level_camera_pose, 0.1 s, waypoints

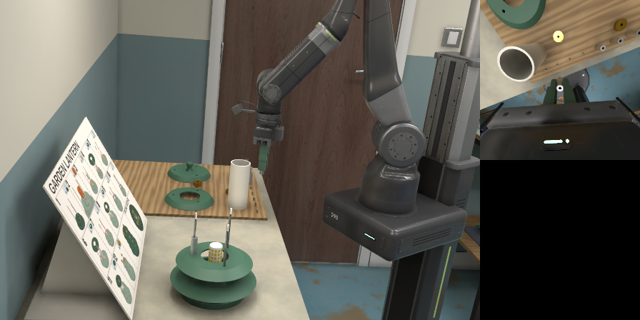R 110 542 1494, 0 100 1, 23 -1 97, 11. Base. Camera 1478, 3 34 94, 100 -9 0
R528636623500600501523499597011 B500500500

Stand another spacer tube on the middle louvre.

R529626595500600500499500600006
